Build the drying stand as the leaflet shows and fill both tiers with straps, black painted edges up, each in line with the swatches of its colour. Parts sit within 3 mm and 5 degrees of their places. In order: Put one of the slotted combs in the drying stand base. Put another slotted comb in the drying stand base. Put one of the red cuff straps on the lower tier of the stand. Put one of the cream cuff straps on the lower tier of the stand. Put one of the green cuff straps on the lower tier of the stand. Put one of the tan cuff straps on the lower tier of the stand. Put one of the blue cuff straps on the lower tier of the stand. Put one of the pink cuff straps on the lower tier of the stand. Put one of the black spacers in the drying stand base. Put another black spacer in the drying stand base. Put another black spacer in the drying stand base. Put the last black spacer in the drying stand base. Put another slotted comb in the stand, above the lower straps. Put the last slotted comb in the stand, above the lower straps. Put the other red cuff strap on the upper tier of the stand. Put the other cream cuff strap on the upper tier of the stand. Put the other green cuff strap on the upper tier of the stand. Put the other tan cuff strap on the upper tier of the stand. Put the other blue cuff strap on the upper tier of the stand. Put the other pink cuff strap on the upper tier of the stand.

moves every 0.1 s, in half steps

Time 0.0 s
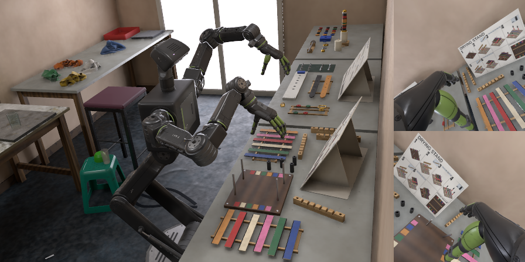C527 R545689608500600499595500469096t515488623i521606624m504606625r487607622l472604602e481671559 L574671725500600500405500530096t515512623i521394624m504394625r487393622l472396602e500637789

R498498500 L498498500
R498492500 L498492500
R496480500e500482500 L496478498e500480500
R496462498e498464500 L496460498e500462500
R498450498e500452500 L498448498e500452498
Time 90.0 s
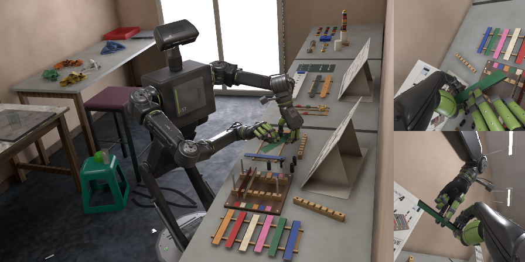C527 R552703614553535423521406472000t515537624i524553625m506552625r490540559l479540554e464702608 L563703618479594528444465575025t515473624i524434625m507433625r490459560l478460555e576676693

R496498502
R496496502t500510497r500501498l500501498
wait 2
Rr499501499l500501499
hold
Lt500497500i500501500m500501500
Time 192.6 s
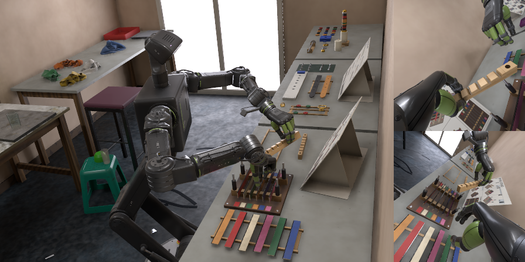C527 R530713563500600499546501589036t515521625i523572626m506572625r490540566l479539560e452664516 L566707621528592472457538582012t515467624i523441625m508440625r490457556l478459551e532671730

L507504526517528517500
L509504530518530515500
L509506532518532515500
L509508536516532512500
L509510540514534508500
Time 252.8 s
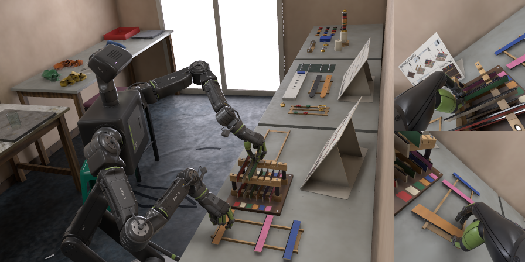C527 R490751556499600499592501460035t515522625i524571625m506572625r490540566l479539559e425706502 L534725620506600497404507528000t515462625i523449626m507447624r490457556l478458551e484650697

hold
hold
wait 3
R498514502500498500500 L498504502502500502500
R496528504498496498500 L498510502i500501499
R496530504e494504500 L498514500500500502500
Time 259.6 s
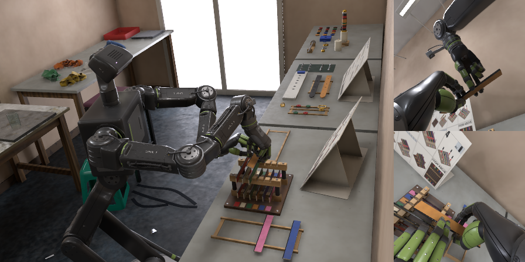C527 R530703588468594511587534464025t515527624i523567626m506567625r490541561l478540555e472669538 L530705600587536465464593506002t515463625i524446626m507446626r490460566l479461559e487676686

Lt501493498i499501499m499503498r500500499
Rt501503499m500499500 Lt501488496i499503498m499505497r500500497l500500498
R498496500t500501500i500499500 Lt501487495i499504498m500506497l501500497
R498494500t500499500i500501500m500501500 Lt501489496r500500497
Rt500497500i500504500m500503500 Li499505498r500500497l501499497
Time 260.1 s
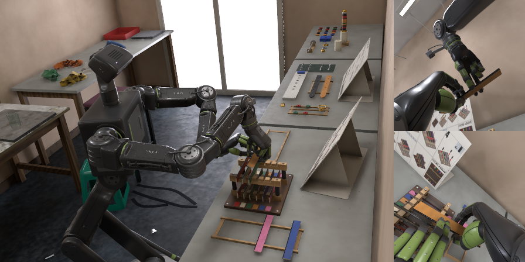C527 R530702588468594511587534464027t515526624i524568626m506568625r490541561l478540555e472669539 L530705600587536465464593506000t515461624i524446625m507447625r490460563l479461556e487676686

R500494500t500495500i500505500m500505500 Lr500500497
R504478496t500496500i500505500m500503500e502478502 Lr500500497l500500498
R505462484i500502500m500502500r500500502l500500502e500464494 L498498502r500500497l500500498
R493462454r500499503e491472468 L500500504504500506500
R480474425e478488439 L502504508508500514500
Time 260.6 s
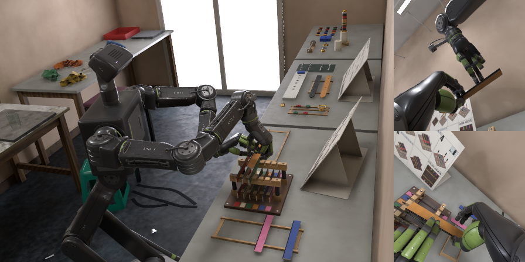C527 R530696582468594511587534464036t514521624i524572626m506572625r490540563l478540557e472663536 L530705601585539465461592508000t515461624i524446625m507447625r491460558l479460553e487675687

R477494407500500498500r500500502l500500502 L506508510511502522500r499499498l500499499e499474520
R485512405498500496500r500500502 L508510512513502528500e499462522
R503538418498500492500t501500500r500500502 L510512514515502530500
R518562433496500490500 L509516518515502532500r500498499l500499499
R526572443494500488500r500500501l501499501 L511512518515502532500
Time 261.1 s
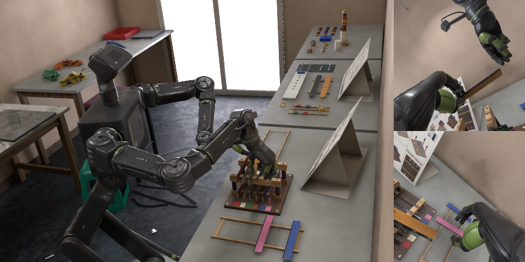C527 R531705559474596509589527463036t515521624i524572626m506572625r490540565l478540558e463668519 L532710605571564471438576519000t515461624i524446625m507447625r490459557l478459552e486667693

R528576447494500486500 L509512518515504532500e495460520
R528578447496500486500e479552483 L509514518515504530500e494458514
R528576447496502486500e480548487 L509514516515502530500
R528578449494502486500 L511514516515502532500
R530576449494500486500 L511514516515502532500
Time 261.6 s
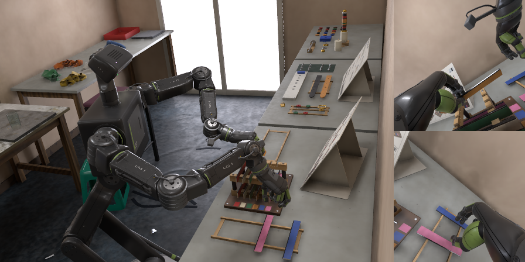C527 R540727545486599505591514462036t515521624i524572626m506572625r490540566l479539559e458679514 L535716610547586479420552530000t515461624i524446625m507447625r490458556l478459551e485657697

R530578449494500486500 L511516518517502533500
R530576449496500486500 L511516516517502533500
R528574451496500486500 L512514514515502532500e499456484
R526568453496502486500 L509516516515502532500e499456478
R519554465496500490500 L509514516515502530500
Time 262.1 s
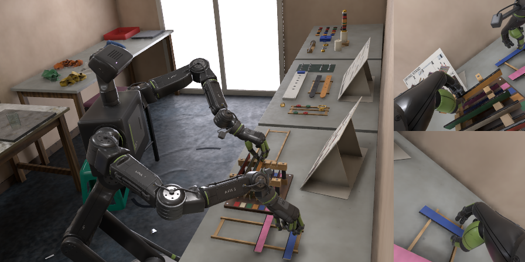C527 R548747531497600501592503462036t515521624i524572626m506572625r490540566l479539559e454688514 L537721615519598492409521537000t515461624i524446625m507447625r490458556l478459551e484646694

R513538476496500492500 L510514514513502528500
R506518490 L508510512511500522500e505496482
R500504498 L506506510507500516500e504506490
Le502504496
L498500502
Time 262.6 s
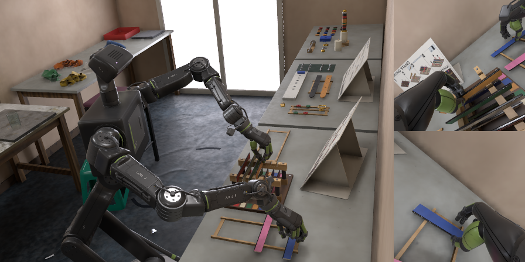C527 R550751529500600500592500462036t515521624i524572626m506572625r490540566l479539559e454691515 L539724617504600499408504538000t515461624i524446625m507447625r490458556l478459551e485643691

L496498502500500500500
hold
hold
hold
hold
L498498500
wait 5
R498496502
hold
L498498502
hold
hold
R496512502 L498508506500504498500
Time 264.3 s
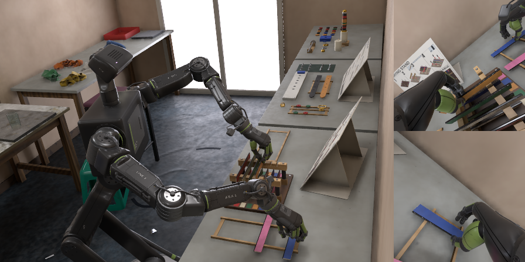C527 R550751529500600500592500462036t515521624i524572626m506572625r490540566l479539559e454691515 L539724617504600499408504538000t515461624i524446625m507447625r490458556l478459551e485643691

R494528500498500500500 L500516508498506496500
R494530500 L500520508
R498522502t500506500i500493500m500495500 L498516504
R498510502t500511500 L498516502
Rt500505500i500493499m500495500 L498514500
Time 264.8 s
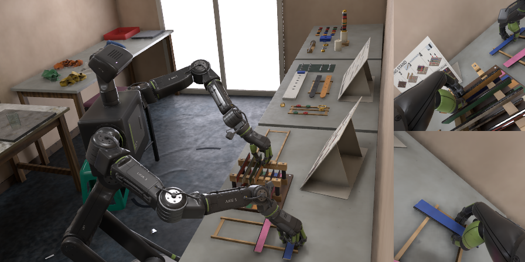C527 R549757529500600499592500462027t515526625i524568626m506568625r490540566l479539559e454693517 L539729618506600498409506541000t515461624i524446625m507447625r490458556l478459551e485647692

Rm500495500 L498508500
Rt500503499i500495499m500498499
Rt500506498i500497499r500500497l500500498
Lt500489496r500499499
Rr500500497l500500497
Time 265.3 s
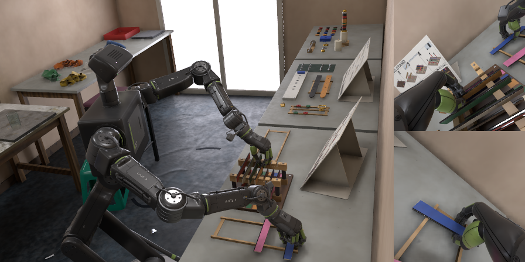C527 R549757529500600499592500462025t515527624i524566625m506567625r490540564l479539558e454693516 L539730618506600498409506541000t515461624i524446625m507447625r490458556l478459551e486648692

Rr500501498
hold
hold
Rt502505500i499497500r500501499l500501499 Lt500495498i499502499m499503498
L498496502t500500501i500501500m500501500
Lt500502500i500498500m500498500
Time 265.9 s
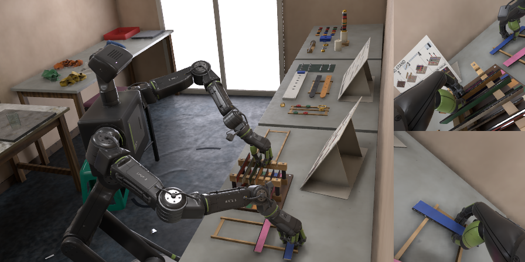C527 R549757529500600499592500462025t515527625i524566626m506567625r490542561l478540555e454693516 L539730618506600498409506541002t515463625i524445625m507446626r490457556l478459551e486648692

L498494500t500503500i500496500m500496500
L498490500t500502499m500497500
L498484500i500498500m500496500r500500501l500500501
L498478502i500499500r500502504l500500503
L498470502t500506500i500494500m500493500r500501504l500501503
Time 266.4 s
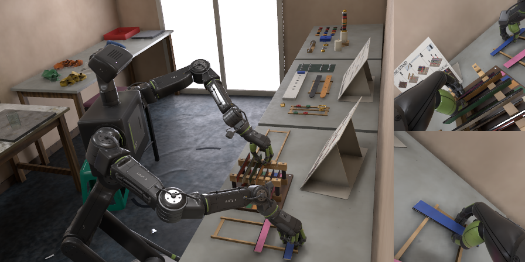C527 R549757529500600499592500462025t515527625i524566626m506567625r490542561l478540555e454693516 L539727618506600498409506541009t515465624i524442625m507441625r490458558l478459553e485647692

L496464500498502494500r500502506l501502505
R498496500 L492464498496500490500l501502504
R498480500e504486496 L486468494493500482500r500500504l500500503e493496516
R498460504 L480474489489500474500r500500502l500500502e495512522
R493440522502500502500 L476478489485500468500r500500502l500500502e497528526
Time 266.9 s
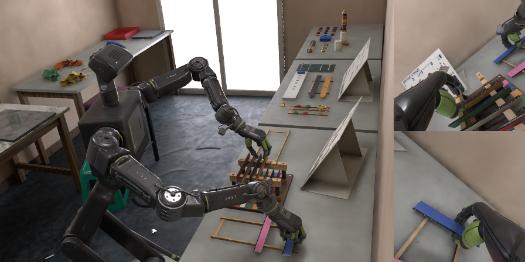C527 R549752529500600499592500462025t516527625i524566626m506567625r490542561l478540555e454691515 L537719616522597492411523540020t515470624i524436625m507435625r490459564l478460558e483645697

R485432544504498506500 L476478489483500467500r500500502
R480428561504498510500 L478478489485500468500
R478434573504500512500 L478480489485498468500r500500501
R475436579506500512500 L478480487485498466500
R475436581506500514500 L480480487485500466500
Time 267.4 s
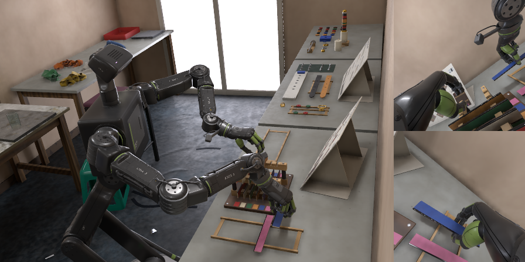C527 R543734547491600503592510462025t516527625i524566626m506567625r490542561l478540555e457685516 L532712612550584479423554534020t515470624i524436625m507435625r490460566l478461559e483656702

R473436581506500514500 L478482487485500468500e504540498
R473436579504500514500 L478482489485500468500e504534490
R476436577504500512500 L478482487485500468500
R473440579506498514500t500505499r500500499e533470539 L478484487485500468500
R475434579506500512500 L480478485485498466500
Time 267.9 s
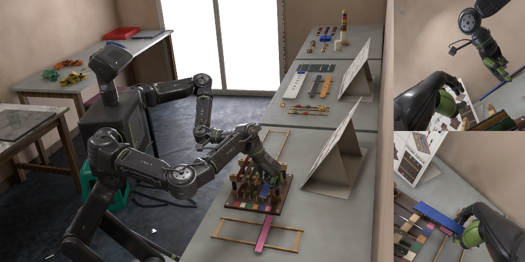C527 R536718568479597508590523463025t516527625i524566626m506567625r490542561l478540555e465678524 L528706608573561469444579525020t515470624i524436625m507435625r490460566l478461559e484666700

R476438577506500512500 L480484485485498468500
R476440575506500512500 L482484485485500468500
R476442569506500512500 L482484487487500470500e505528476
R480454555504500510500 L484488491489500476500
R485468540502500506500 L488490492493500484500
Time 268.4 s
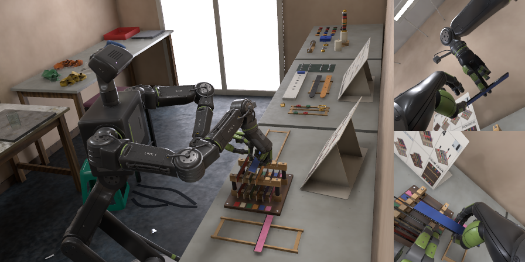C527 R530704586469594512587533464025t515527625i524566626m506567625r490542560l478540555e471671536 L524702604586537464466593515020t515470624i524436625m507435625r490460566l478461559e485675694

R491482520 L494494496496500492500
hold
R498498498502500502500
R498498500
R498498500500500500500
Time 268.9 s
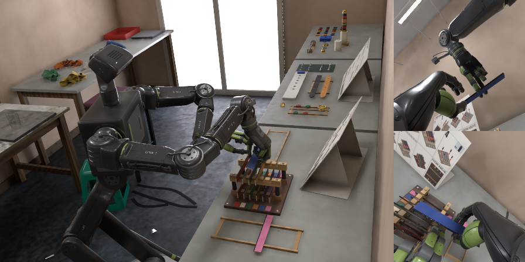C527 R530703588468594513587534464025t515527625i524566626m506567625r490542560l478540555e472669538 L524702604586534463468594514020t515470624i524436625m507435625r490460566l478461559e485676694

hold
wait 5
R498500498
hold
hold
hold
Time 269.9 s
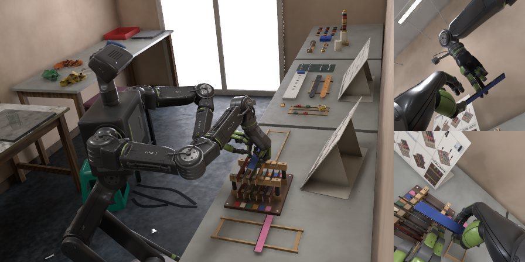C527 R530703588468594512587534464025t515527625i524566626m506567625r490542560l478540555e472670538 L524701604586535463468594514020t515470624i524436625m507435625r490460566l478461559e485676694

L502502490496494502500
L509508482490490504500t500496501i500504501m500505500
L519510481
L526510485t500496500i500505500m500506500
L518506493t500494500i500507500m500506500
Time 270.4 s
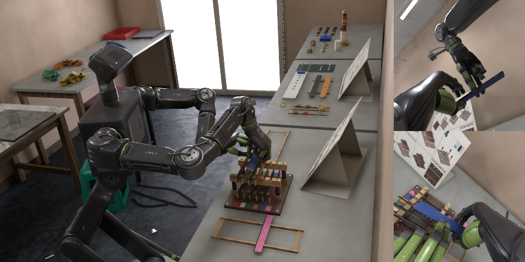C527 R530703587468594512587534464025t515527625i524566626m506567625r490542560l478540555e472670538 L529704600587534466466594508010t515466625i524441626m507441626r490460566l478461559e486679689

L504502498t500494500i500507500m500506500
R496496500 Li500507500m500506500
Lt500494499i500505499m499505499
Lt501495498m499502498
R498498500 Lt501491497i499504498m499503498r500500498l501500498
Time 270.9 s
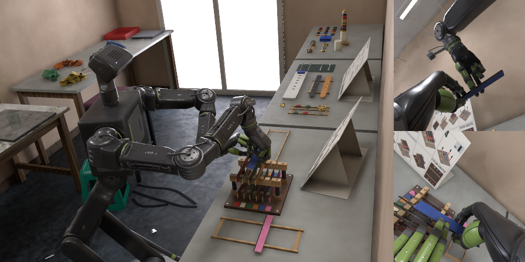C527 R530703587468594512587534464025t515527625i524566626m506567625r490542560l478540555e472670538 L529704600587534465466594508001t515462625i525447626m506446625r490460566l478461559e486680688

Lt501487495i498506497m500505497r500500497
Rt500504499i500498499m500499500 Ll501500497
R498496500t500501500i500499500m500499500 Li498507498r500500497
Rt500499500i500501500m500501500 Lr500500497l500500498
Rt500497500i500503500m500503500 Li498507497l500500498
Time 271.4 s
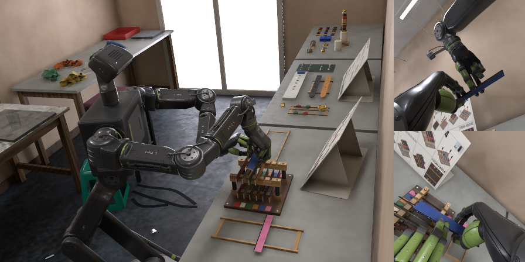C527 R530703587468594512587534464027t515526625i524568626m506568625r490542560l478540555e472669538 L529704600587534466466594508000t515461624i524447626m507446625r490460561l479461555e486680688

R500494498t500495500i500505500m500505500 Lr500500497l500500498
R504476494i500506500r500500502l500500502
R505462484i500503500m500501500l501499503 L498498500500500502500t502488496r500500497l500499498e502492496
R491462456 L502500504502500508500
R478476423r500500502l500499502 L506504506506500514500
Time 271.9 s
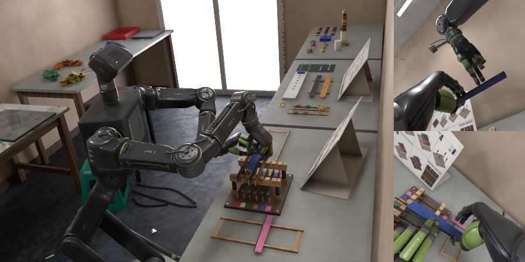C527 R530696581468594512587534464036t515521625i524573626m506572625r490542563l479539558e471666535 L530705601586538466462592509000t514461624i524447625m507446625r491460558l479460553e486678689

R473498409500500496500i500499499l500500502 L510508508511500520500r499499499l500499498
R473522409498500494500r500500502e458516421 L514510510513502528500
R480550423496498490500e458530433 L516512512515502532500
R490572442494498488500r500499501e460540447 L515512516515502532500m499506497r500499499
R495584454494500486500r500499501 L517514517515502530500
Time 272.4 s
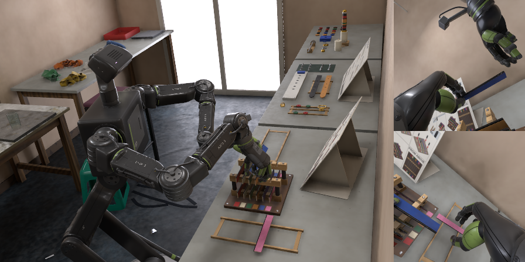C527 R526708560477597509590525464035t515521625i524572625m506571625r490541565l479539560e461673516 L534710604572564472440577521000t514461624i524447625m507446625r490459557l478459551e486671694

R497590458494500486500 L517514517515502532500e500458514
R497590460494500486500 L518512515515502532500r500498499
R497590460495500484500 L518514515515502532500
R497588458495500484500 L518514515515502532500
R497590460495500484500 L518514515515502532500e500458498
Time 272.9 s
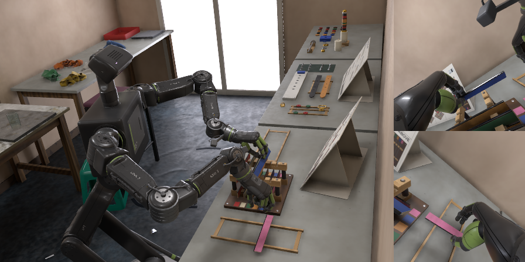C527 R526733548490599504592511463035t515521625i524572625m506571625r490541565l479539560e450685507 L538715609548585481420552531000t514461624i524447625m506446625r490457556l478459551e485661697

R499586462495500484500 L518514515515502532500e500454494
R499582464494500486500 L518516515515502532500e503460484
R497566470494500490500 L518518515515502532500e503462480
R497542480496500492500 L518514515513500532500e503462474
R498520492 L516516514513500532500e503466470
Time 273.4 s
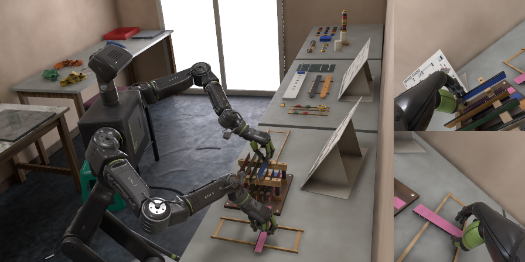C527 R526751540500600500593500463035t515521625i524572625m506571625r490541565l479539560e442693504 L543721613520598492409521536000t514461624i524447625m506446625r490457556l478459551e486650693

R498504498 L516514514513502530500
L512510510511502522500
R498498502 L508508508507500516500
L502502506504500508500
hold
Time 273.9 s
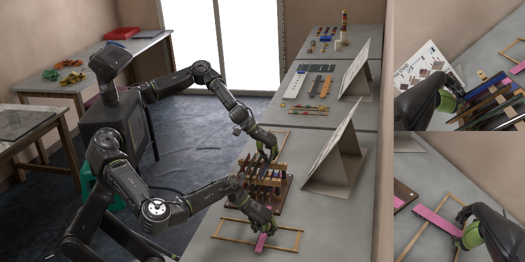C527 R527751540500600500593500463035t515521625i524572625m506571625r490541565l479539560e442693504 L545724615504600499408504538000t514461624i524447625m506446625r490457556l478459551e486646688

hold
L498498502
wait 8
R500498502
hold
hold
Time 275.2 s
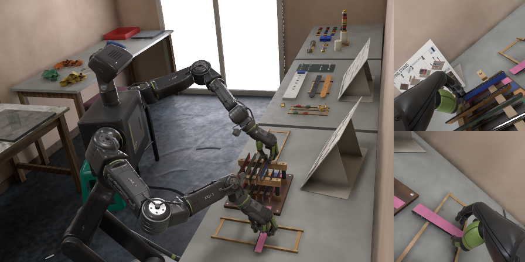C527 R527751540500600500593500463035t515521625i524572625m506571625r490541565l479539560e442693504 L545724615504600499408504538000t514461624i524447625m506446625r490457556l478459551e486646688

R498496502
R498498502 L498498504
R496510504 L500504506498494498500
R496524504498500500500 L502512506498490496500
R496526504 L502518504
R498520502t500507499i500495500m500495500 L500520502
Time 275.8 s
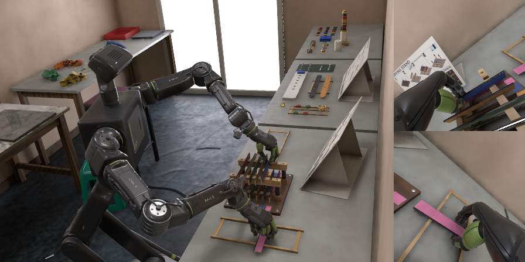C527 R526756541500600499593500463035t515521625i524572625m506571625r490541565l479539560e442695505 L545727616506600499406506534000t514461624i524447625m506446625r490457556l478459551e487648688

R498510502i500490500 L498518502e502508494
Rm500495500 L498516502e502504492
Rt500499500i500501500m500495500 L498508502e502506496
R498498500t500501500i499499500m500499500
Rt501505499i499497499m500499499r500500499l500500499
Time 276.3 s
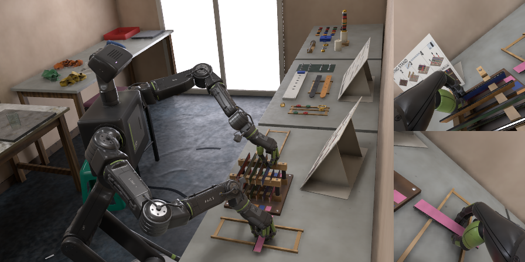C527 R526757541500600499593500463026t515525625i524566626m506566626r490541565l479539560e442696506 L545730616506600499406506534000t514461624i524447625m506446625r490457556l478459551e487650687

Rt500506499m500500499r500500497l500500497
Rm500499499
Rr500500497l501500497
Rr500501498l501501498
Rt501505499
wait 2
L498498502t501494498i499503499m500503498
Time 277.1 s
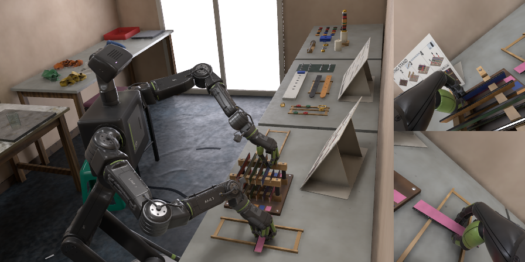C527 R526757541500600499593500463025t515526624i524565625m506566625r490541561l479540555e442696506 L545730616506600499406506534000t514461624i524447625m506446625r490457556l478459551e487650687

Lt500501500i500501500m500501500
L500496502t500502500i500498500m500498500
L500494502t500504500i500496500m500496500
L498490500
L498484500t500501500i500496500m500497500r500501501l500500501
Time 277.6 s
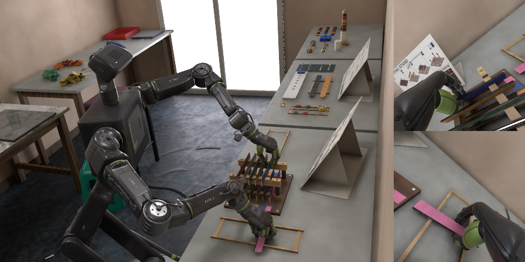C527 R526757541500600499593500463025t515526624i524565625m506566625r490541561l479540555e442696506 L545729616506600499406506534008t514466624i524443626m507442625r490457556l478459551e487649687

L498476502r500502504l500501503
L496468502t501505500i500493500m500494500l501503504
L494464500498500496500r500502506l501502505
R498494502 L490464498496500490500r500500504
R498476502 L482470495493500480500t500502500r500500504
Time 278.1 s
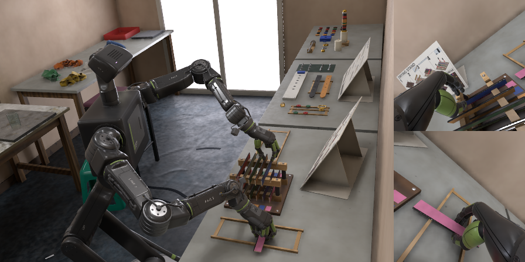C527 R526756541500600499593500463025t515526624i524565625m506566625r490541561l479540555e442696506 L545721615512599497407512534019t515470624i524436626m507436625r490459563l479461557e486646690

R498454502 L474474493489500472500r500500502l500500502e493504528
R498428502e508468488 L470478493487502468500r500500502e495516526
R498408506 L470478491485502468500r500500502l500500502e497526526
R501398518500500504500 L470480491485502468500e499536518
R503402536502500508500 L472480491487500468500r500501501e499536518
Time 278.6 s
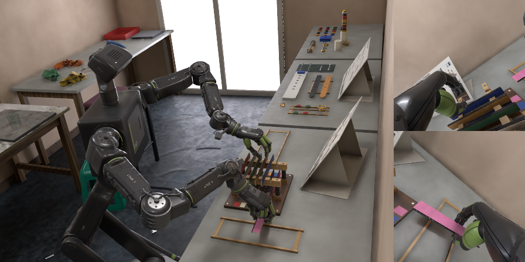C527 R526735543499600499593501463025t515526624i524565625m506566625r490541561l479540555e444687503 L538715612540590485415543532020t515471624i524436626m507436625r490459566l478461559e484650697

R506412560506500512500 L472480491487500466500e502536508
R506424576505500516500 L472480491487502466500
R507432586505500518500 L472482491487502468500
R507440590507500518500 L472484491485502468500
R509442592507500518500 L472482489485502466500
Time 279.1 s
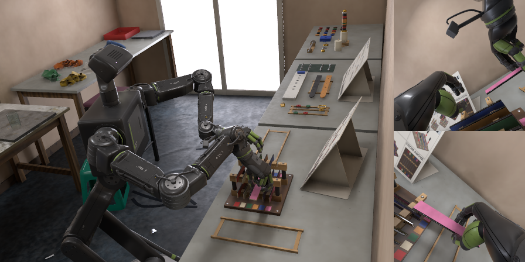C527 R528716565484598506591517463025t515526624i524565625m506566625r490541561l479540555e459680516 L532709608565571474433570526020t515471624i524436626m507436625r490460566l478461559e485660698

R507444592505502518500 L472482489487500466500e504538488
R507444590505502516500 L472484489487500466500e507530480
R507446582507500516500 L472484489487502468500
R504458566506500514500e530468563 L474484489487502468500
R503468546504500508500 L476482487489500470500
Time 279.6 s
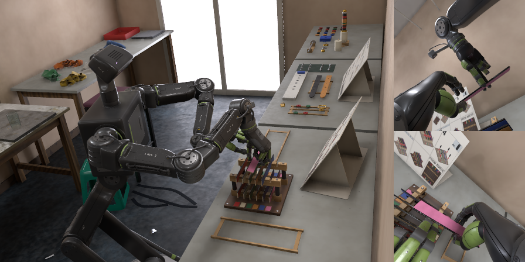C527 R530703586469595511587532464025t515526624i524565625m506566625r490541561l479540555e471672536 L526703605583545466459589517020t515471624i524436626m507436625r490460566l478461559e486669694

R501484524 L480488489491500476500
L484492491495500484500
L492494496496500490500
hold
hold
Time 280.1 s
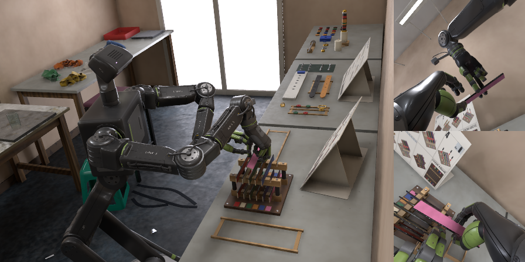C527 R530703588469594511587533464025t515526624i524565625m506566625r490541561l479540555e472670539 L524701604587534464469594513020t515471624i524436626m507436625r490460566l479461559e486673691

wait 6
R496498498 L498498498
hold
hold
hold
L506504492496498502500
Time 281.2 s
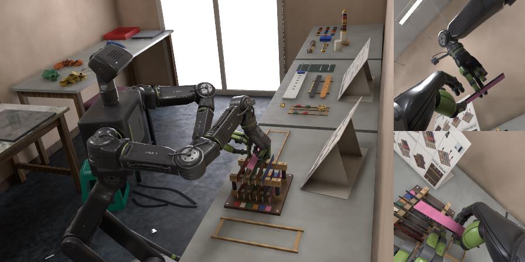C527 R530703588469594511587533464025t515526624i524565625m506566625r490541561l479540555e472670538 L524701603587534464468594513020t515471624i524436626m507436625r490460566l478461559e486674691

R498496500 L516510487492496504500t500495500i500506500m500505500
L522510485
L524508489i500506500m500505500
L514504494t500496500i500506500m500505500
Lt500496500i500506500m500505500
